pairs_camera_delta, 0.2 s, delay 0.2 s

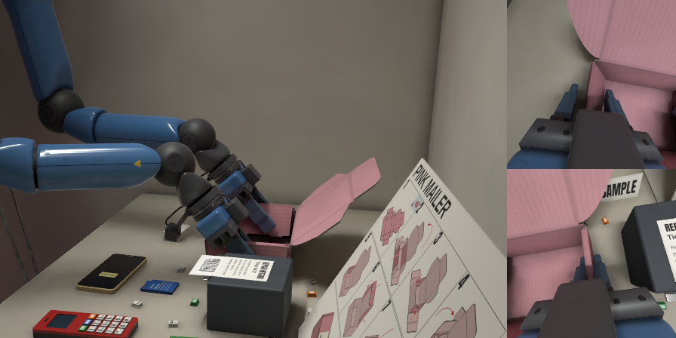R 5 165 1024, 62 77 10, -12 22 -97, 13. L 31 105 1218, 65 76 10, -12 23 -97, 51. Base. Camera 1233, 3 -97 -24

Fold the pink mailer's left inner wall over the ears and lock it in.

R: position x=+0 y=+4 z=+1 rotation rx=-0.5 ry=+0.2 rz=-1.0 grip=-4 | L: position x=+3 y=+2 z=+4 rotation rx=+0.7 ry=+0.0 rz=+0.1 grip=-40 | base forward=+0 left=+0 turn_left=+0.0
